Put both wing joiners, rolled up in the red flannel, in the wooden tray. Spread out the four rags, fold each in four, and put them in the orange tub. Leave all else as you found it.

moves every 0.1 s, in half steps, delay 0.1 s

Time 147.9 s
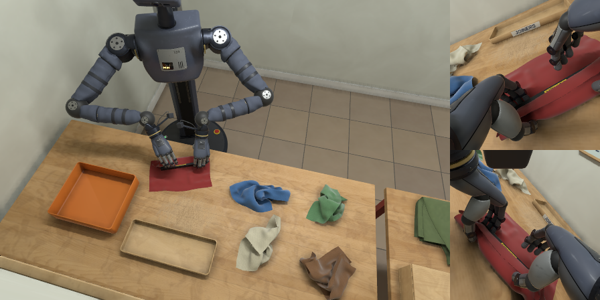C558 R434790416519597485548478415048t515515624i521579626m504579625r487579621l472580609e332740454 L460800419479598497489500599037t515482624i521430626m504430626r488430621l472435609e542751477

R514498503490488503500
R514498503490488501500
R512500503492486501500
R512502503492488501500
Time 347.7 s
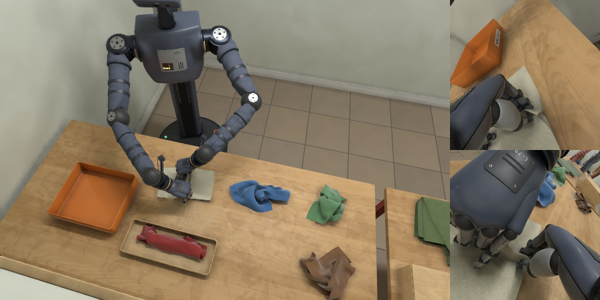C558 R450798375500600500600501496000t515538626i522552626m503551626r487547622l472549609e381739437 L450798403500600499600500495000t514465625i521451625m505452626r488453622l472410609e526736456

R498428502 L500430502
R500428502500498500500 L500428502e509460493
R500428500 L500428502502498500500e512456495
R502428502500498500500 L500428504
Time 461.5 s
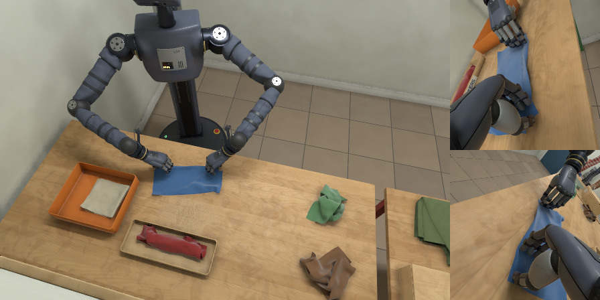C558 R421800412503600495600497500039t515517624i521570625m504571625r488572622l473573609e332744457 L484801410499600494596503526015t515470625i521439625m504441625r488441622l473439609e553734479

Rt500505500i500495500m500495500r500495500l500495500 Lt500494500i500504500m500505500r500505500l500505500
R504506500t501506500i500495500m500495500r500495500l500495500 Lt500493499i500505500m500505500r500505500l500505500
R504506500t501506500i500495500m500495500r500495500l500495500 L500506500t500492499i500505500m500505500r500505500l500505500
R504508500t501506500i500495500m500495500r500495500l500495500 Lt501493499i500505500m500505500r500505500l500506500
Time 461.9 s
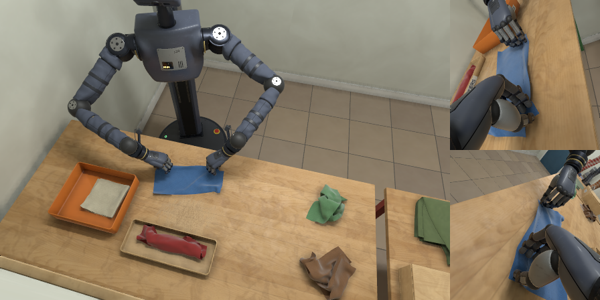C558 R421800412503600495600497500029t514521625i521564626m504564625r488565622l472567609e332744457 L484801410499600494596503526006t514466625i521444626m504447625r488447622l472445609e553734479

R504506502t500506500i500494500m500495500r500495500l500495500 Lt501493500i500506500m500505500r500505500
R504506502t500507500i500494500m500495500r500495500l500495500 L500508500502500500500t501493500i500507499
Rt501507500i500494500m500495500r500495500l500495500 Lt501492499i500507498
R504506500t501507500i500494500m500495500r500495500l500495500 Lt501494498i499504499m500502499
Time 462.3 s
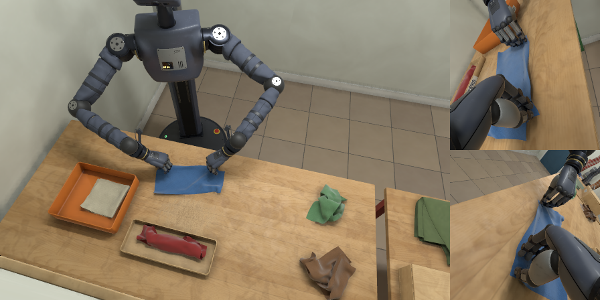C558 R422800412503600495600497500017t514526625i521557626m504558625r488559622l472560609e332744456 L483800410498600494596503527000t515461625i521448626m504453626r487453622l472451609e552734478

R504508500t501507500i500494500m500495500r500494500l500495500 L500506500t501488496i499505498m500503498
R504508500t501507500i500493499m500495500r500494500l500495500 Lt502483494i499508497m500504498
R504508500t501508500m500494500r500494500l501494500 L500506500t502483494
R504508500t501503499m500494499r500495500 Lm501504498
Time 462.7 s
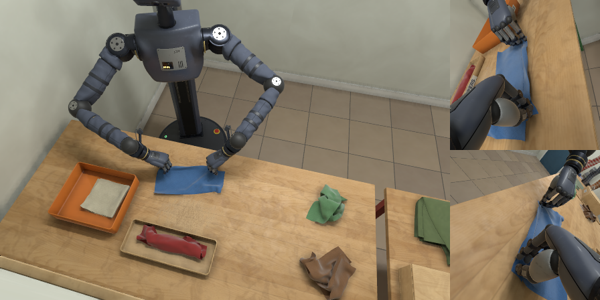C558 R422800412503600495600497500005t514531625i522551626m504552626r488552622l472554609e333744456 L484801410499600495596503527000t514458625i521451625m504454625r488453622l472451609e552734478

Rt501510498i499496499m500498500 L500508500
Rt502516496i499494498m500497499
Rt502521494i499492497m501497498l500499500
Ri499491496
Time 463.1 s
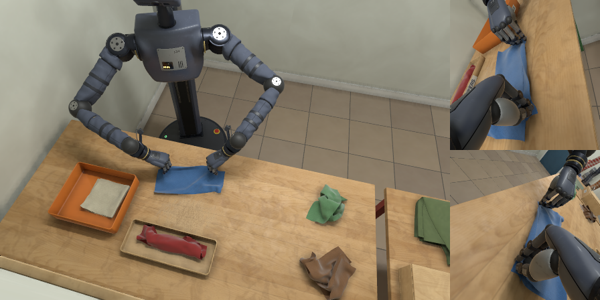C558 R423800412503600495600497500000t514534625i521548625m504548625r488547622l473549609e333744456 L483801410498600494596503527000t514456624i522451625m504454625r488453622l472451609e552734478

Rt503518494m501496498
R500508500
Rm500495498
Ri498495498
hold
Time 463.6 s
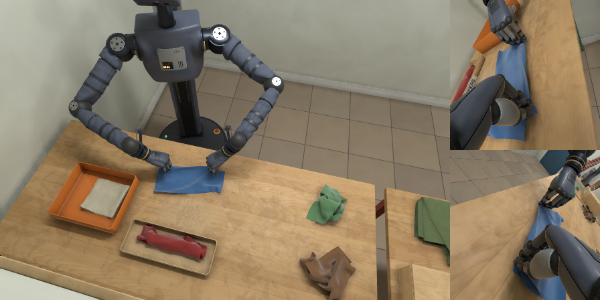C558 R423800412504600495600496500000t513539624i521543623m504549626r488547622l473549609e333744456 L484801410498600494596503527000t514456624i522451625m504454625r488453622l472451609e552734478

hold
R498502498 L500500500
R498494500 L500490500
R498480500500498502500 L500476500
R500468500 L500462500
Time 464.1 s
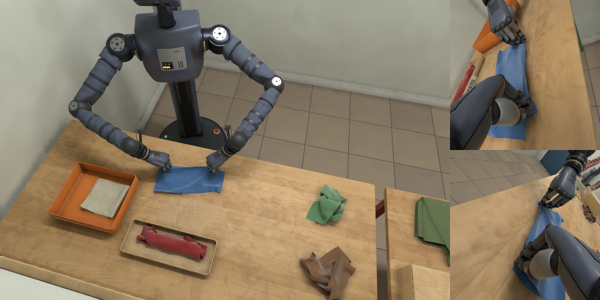C558 R423800412503600495600497500000t512539624i521544623m504549626r488547622l473549609e333744456 L484800410499600495596503526000t514456624i522451625m504454625r488453622l472451609e553734479

R500466500 L500462502
R500476502 L500472500
R500486500 L500486500
Lt501501500i499499500m500496500r500496500l500496500
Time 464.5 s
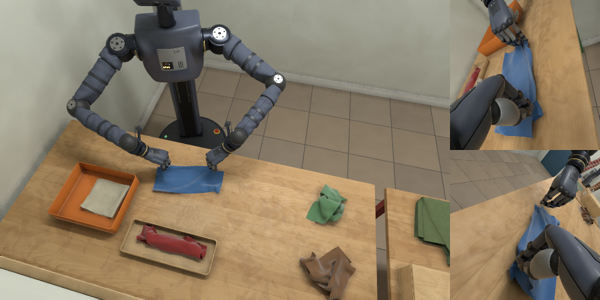C558 R423794412503600495600497501000t512539624i521544623m504549626r488547622l473549609e332742455 L484793410499600495596503526000t514456624i522451625m504454625r488453622l472451609e554731479

hold
hold
Lt501497499i500501499m500499500
hold
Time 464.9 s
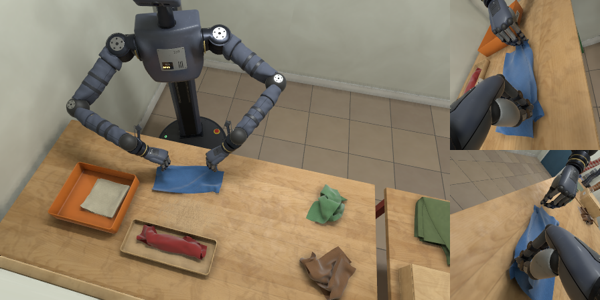C558 R423793412503600495600497501000t512539624i521544623m504549626r488547622l473549609e332741455 L484792410498600495596503526000t513459625i521451625m504450625r488449622l472447609e554731479

Li500499500
Lt502497499
hold
hold
hold
Lt501497499i501498500
hold
hold
hold
hold
hold
Lt501498499
Li500497500
hold
Lt501496499
Li501498500
hold
Lt501497499i501498500
Li500497500
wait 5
R502486498 L506488499504494502500t501499499i501495501m500499500r500499500l500499500
R505470493502502502500 L512476499506486501500t500506500i502487503m500493501r500492500l499493500
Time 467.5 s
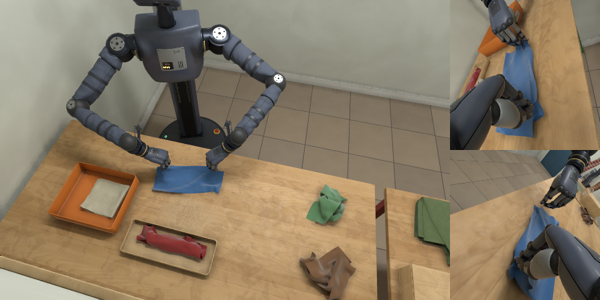C558 R423793412503600495600497501000t512539624i521544623m504549626r488547622l473549609e332741455 L484792410498600495596503526000t513459624i522451625m504450625r488449622l472447609e554731479

R509456489 L518466498510478503500t500515500i502481502m500487500r500486500l500488500
R509450487502500502500 L520460498512472503500t500517500i501484500m500484500r500484500l500486500
R509444487504500502500 L524456498514470505500t501512500i499486499r500490500
R511442485504502502500 L524456498515470507500t501505500i499494498r500495500l501494500e515470511
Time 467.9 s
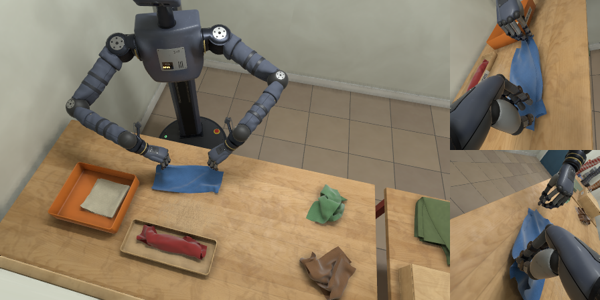C558 R424785410502600497600498500000t512539624i521544623m504549626r488547622l473549609e334738452 L487786410497600501591502541019t513471624i523436627m504438625r487436622l472436609e556727481

R511440487502502502500 L522460498517472511500i499498499m500498500l501497500e513478511
R511440489502502502500 L524464496517474515500
R509440489502504502500e509468483 L522470494518476519500t501499500
R507438489502504502500 L520474494516478521500
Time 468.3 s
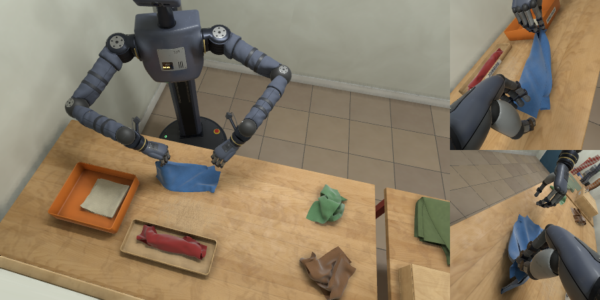C558 R426772407500600499600500499000t512539624i521544623m504549626r488547622l473549609e337733448 L492777410488599512580503559030t514476624i522431625m504432625r487432622l473430609e559723484

R507438491502504500500 L520476496516478521500i499501500
R507440493500504500500 L520476496516478523500
R507438493500506500500 L520474496516478523500
R507438493500506500500 L518476496516478523500
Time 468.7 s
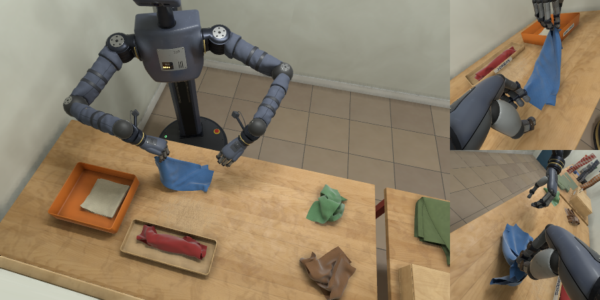C558 R428759405500600500600500496000t512539624i521544623m504549626r488547622l473549609e339727445 L495771409469593520568507573029t515475624i521431625m504432625r487431622l473430609e561723487

R507438493500506500500 L518476496516478521500
R507438493 L520476496518478521500
R505440493500504500500 L518476496518478523500
R505440493500506500500e507462491 L520478498516478523500
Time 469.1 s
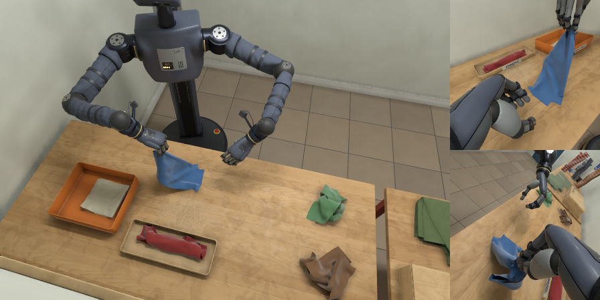C558 R430746404500600500600500492000t512539624i521544623m504549626r488547622l473549609e341721442 L498766408451584525554507584029t515475624i521431625m504432625r487431622l473430609e563724490

R508438495500506500500e509460491 L518476498516478523500
R508436495500506500500 L518476498516478523500
R507438493500506500500 L516478499516478523500
R507438493500506500500 L512480497514478523500
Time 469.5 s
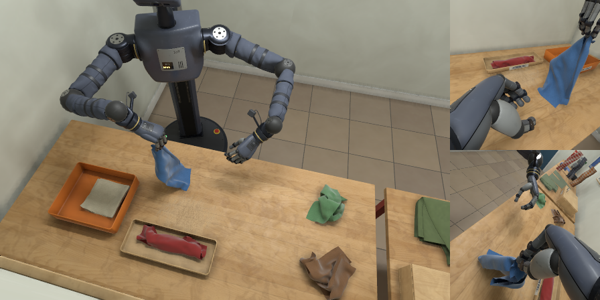C558 R431732402500600500599500488000t512539624i521544623m504549626r488547622l473549609e344713440 L502760408434571525539504592029t515475624i521432625m504432625r487431622l473430609e565724494

R506440495500504500500 L502482496510478525500
R504440496500504500500 L492486499508480527500
R504438496500506500500 L484488497504480528500
R504436498498506500500 L482490496502480528500
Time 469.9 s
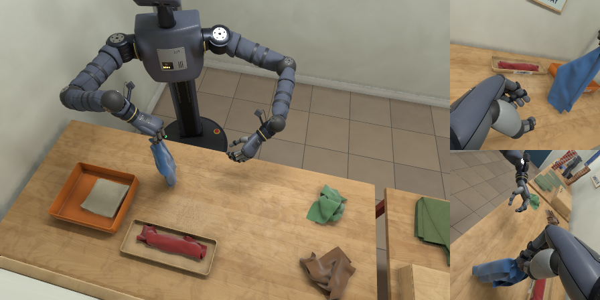C558 R432719401500600500599500484000t512539624i521544623m504549626r488547622l473549609e348706438 L502756407419555518523502597029t515475624i521432625m504432625r487431622l473430609e567725499

R504438498498506500500 L482492496502480528500
R502438498500506500500 L480490498503480530500
R502438498500506500500 L480490498503480530500e498532520
R502438500500506500500 L480492496502480528500e494542521
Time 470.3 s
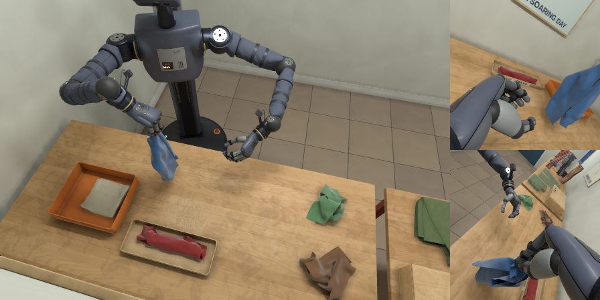C558 R433706400500600500598500479000t512539624i521544624m504549626r488547622l473549609e352699438 L497753406407536506507503600029t515475624i521432625m504432625r487431622l473430609e567729503

R502444500 L482492498502482526500e494538521
R502452498500504500500 L484492497502484522500e491536517
R502464500500504500500 L486494497502486518500e491532513
R502472500 L488496499501490514500e493524509
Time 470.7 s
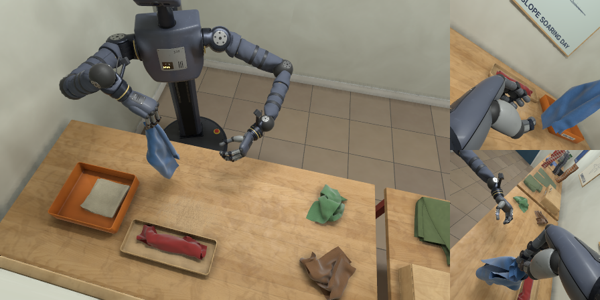C558 R434694400500600500597500476000t512539624i521544624m504549626r488547622l473549609e355691438 L493750404402518493493501600029t515475624i521432625m504432625r487431622l473430609e566737507

R500484500 L492498501501496508500e496514504
L498500500
hold
hold
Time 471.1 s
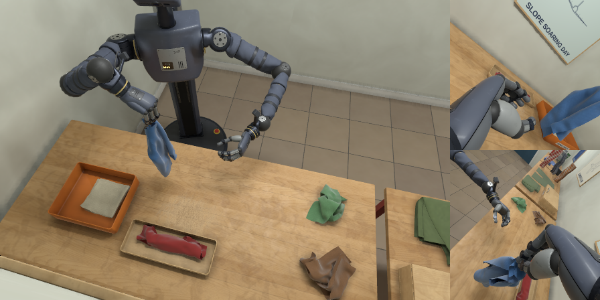C558 R434690400500600500597500475000t512539624i521544624m504549626r488547622l473549609e357689438 L492750404401512489489500599029t515475624i521432625m504432625r487431622l473430609e565740508

hold
hold
hold
hold
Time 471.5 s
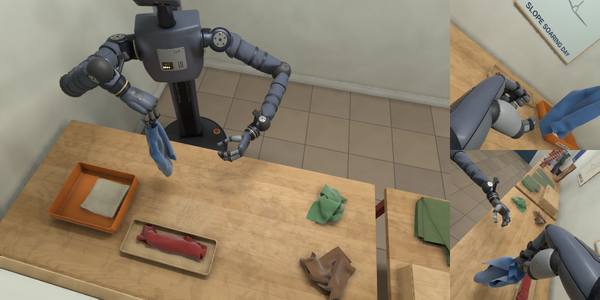C558 R434690400500600500597500475000t512539624i521544624m504549626r488547622l473549609e357689438 L492750404401512489489500599029t515475624i521432625m504432625r487431622l473430609e565740508

hold
hold
hold
hold
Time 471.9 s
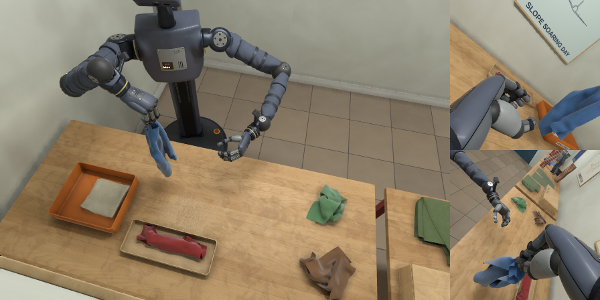C558 R434690400500600500597500475000t512539624i521544624m504549626r488547622l473549609e357689438 L492750404401512489489500599029t515475624i521432625m504432625r487431622l473430609e565740508

R500500500
hold
hold
hold
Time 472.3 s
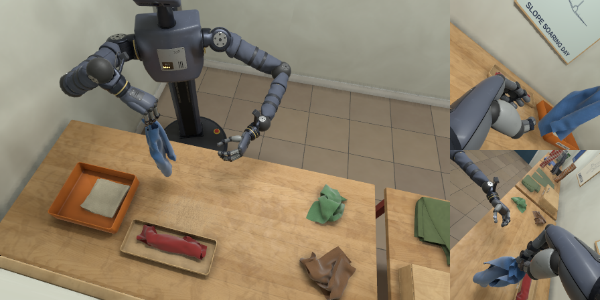C558 R434690400500600500597500475000t512539624i521544624m504549626r488547622l473549609e357689438 L492750404401512489489500599029t515475624i521432625m504432625r487431622l473430609e565740508

hold
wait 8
R500500500500502500500
R500500500500508500500 L494502499
R500498500500516500500 L488506497
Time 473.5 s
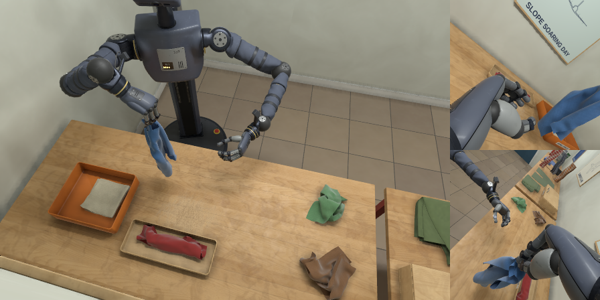C558 R434690400500600500597500475000t512539624i521544624m504549626r488547622l473549609e357689438 L492750404401512489489500599029t515475624i521432625m504432625r487431622l473430609e565740508

R498498502500524500500e485488507 L482510496e492518495
R498498502500530500500 L480512496e487522493
R498498502500532500500 L478514496e487522493
R500498500498534500500 L477514494e485522491
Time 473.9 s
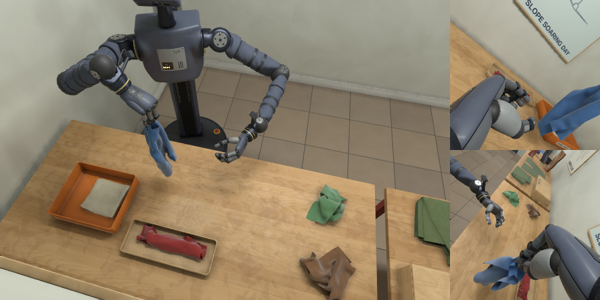C558 R434690400500600500591500459000t512539624i521544624m504549626r488547622l473549609e354687439 L488752403401512489489500599029t515475624i521432625m504432625r487431622l473430609e563743506

R502498500498534500500 L475514494e485524491
R500498502500534500500 L475514494e485524493
R498498502500534500500 L476514496e487518491
R498496502500534500500 L475514494e487514489
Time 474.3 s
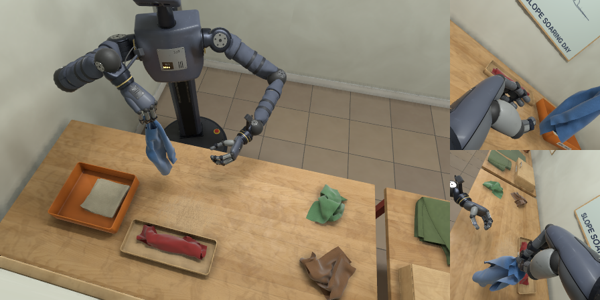C558 R434690400500600500578500437000t512539624i521544624m504549626r488547622l473549609e352684441 L483755402401512489489500599029t515475624i521432625m504432625r487431622l473430609e560748504

R500498500500534500500 L475514494
R500498500500534500500 L475514494
R500498502500534500500 L475514494
R500498502500534500500 L476514496
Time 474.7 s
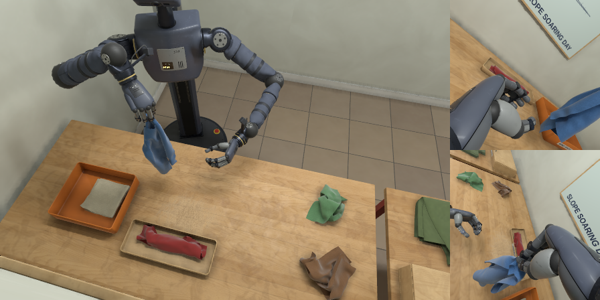C558 R434689400500600500559500420000t512539624i521544624m504550626r488547622l473549609e353681442 L478758401401512489489500599029t515475624i521432625m504432625r487431622l473430609e557751502

R500498502500534500500 L476516496
R500498502500536500500 L475516494
R500498502498534500500 L475514494
R500498500500534502500 L475514494
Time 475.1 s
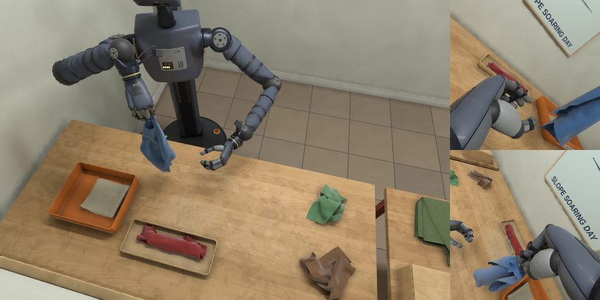C558 R434689401500600500536500407000t512539624i521544624m504550626r488547622l473549609e355677442 L473761399401512489489500599029t515475624i521432625m504432625r487431622l473430609e554754499

R500500500500534502500 L476516496
R500498502500534500500 L476516496
R500498502500534500500e519478506 L475514494
R500498502500534500500e519468512 L475512494500498498500
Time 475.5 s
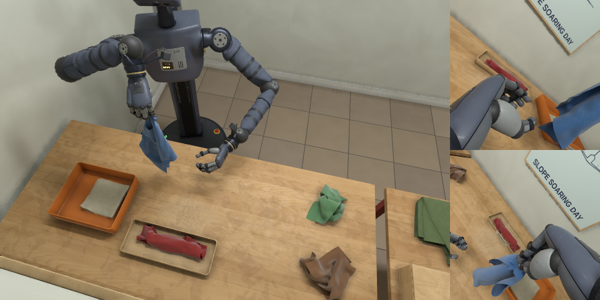C558 R434689401500600500512500401000t512539624i521544624m504550626r488547622l473549609e359674443 L467764398401512489489500599029t515475624i521432625m504432625r487431622l473430609e551756497

R500498502500530500500e517464515 L478512496
R500498502500526500500e516464517 L482510496
R500498500500522502500 L486510497
R500498500500516500500e511480509 L490506499
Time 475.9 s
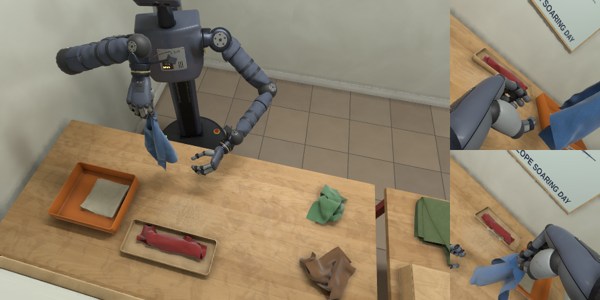C558 R434689401500600500489500401000t512539624i521544624m504550626r488547622l473549609e362667446 L463767397401512488488500599029t515475624i521432625m504432625r487431622l473430609e549758494

R500500500500508500500 L494504499
hold
L500500500
hold
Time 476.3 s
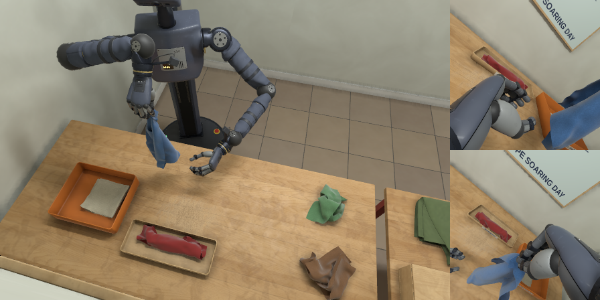C558 R434689401500600500481500402000t512539624i521544624m504550626r488547622l473549609e364664447 L461768397401512489488500599029t515475624i521432625m504432625r487431622l473430609e548758494

hold
hold
hold
hold
